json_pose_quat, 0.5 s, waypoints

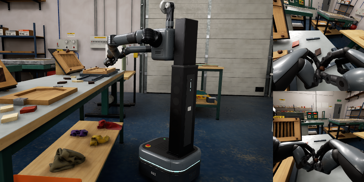R 756 15 938, -5 60 -80, 98 19 8, 15, tips 15 30 124, 25 62 125, 6 62 125, -13 40 67. L 758 32 912, 18 -69 -70, -84 -48 25, 0, tips 17 -35 107, 24 -50 109, 6 -44 66, -13 -42 58. Base. Camera -1088 1546 1051, 69 -71 -17, -72 -70 2
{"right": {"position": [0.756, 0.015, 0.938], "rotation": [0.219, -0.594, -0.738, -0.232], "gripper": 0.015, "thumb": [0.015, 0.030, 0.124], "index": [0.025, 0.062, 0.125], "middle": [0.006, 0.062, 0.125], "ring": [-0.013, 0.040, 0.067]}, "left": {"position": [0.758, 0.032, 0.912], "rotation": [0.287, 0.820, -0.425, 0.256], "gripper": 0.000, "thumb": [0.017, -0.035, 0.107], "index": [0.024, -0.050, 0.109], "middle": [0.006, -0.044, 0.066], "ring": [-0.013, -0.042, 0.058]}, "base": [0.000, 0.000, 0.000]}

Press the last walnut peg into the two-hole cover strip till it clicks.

{"right": {"position": [0.756, 0.016, 0.938], "rotation": [0.219, -0.595, -0.737, -0.233], "gripper": 0.000, "thumb": [0.017, 0.035, 0.124], "index": [0.025, 0.059, 0.125], "middle": [0.006, 0.052, 0.125]}, "left": {"position": [0.758, 0.030, 0.912], "rotation": [0.286, 0.820, -0.424, 0.256], "thumb": [0.019, -0.039, 0.105], "index": [0.024, -0.046, 0.106], "ring": [-0.013, -0.042, 0.059]}}
